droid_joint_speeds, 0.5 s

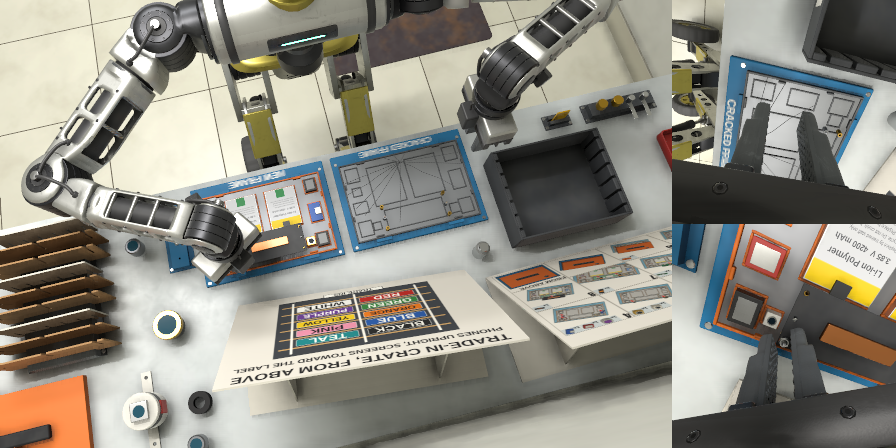R joints 76 51 -69 114 -95 102 25, 403 -203 24, 1 1 -100, -59 81 0, 13. L joints 122 70 -102 130 -69 97 -30, 310 255 111, 0 0 -100, 100 -1 0, 25. Torso joints 233. Base. Camera 668 -67 989, -29 5 -96, 25 97 -2

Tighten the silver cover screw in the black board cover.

[0.06, 0.01, -0.07, -0.02, 0.05, -0.03, -2.00, 0.88, 0.00, 0.00, 0.00, 0.00, 0.00, 0.00, 0.00, 0.77, -0.002, 0.000, 0.000, 0.000]
